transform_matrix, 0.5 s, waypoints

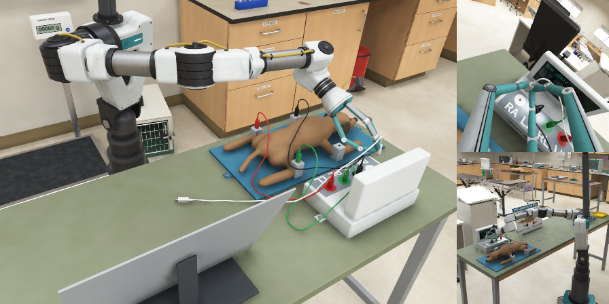R 844 184 131, 86 -15 -48, -14 -99 7, 6, tips 0 -17 199, 1 3 196, -8 2 198. Base. Camera 987 -772 728, -45 67 -59, 82 57 3
matrix: 0.486 -0.140 0.863 0.844 -0.010 -0.988 -0.155 0.184 0.874 0.067 -0.482 0.131; gripper: 0.006; thumb: 0.000 -0.017 0.199; index: 0.001 0.003 0.196; middle: -0.008 0.002 0.198
base: 0.000 0.000 0.000

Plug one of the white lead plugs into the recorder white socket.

matrix: 0.489 -0.141 0.861 0.843 -0.013 -0.988 -0.155 0.182 0.872 0.065 -0.485 0.130; gripper: 0.013; thumb: 0.000 0.009 0.189; index: -0.007 -0.016 0.188; middle: 0.002 -0.013 0.192
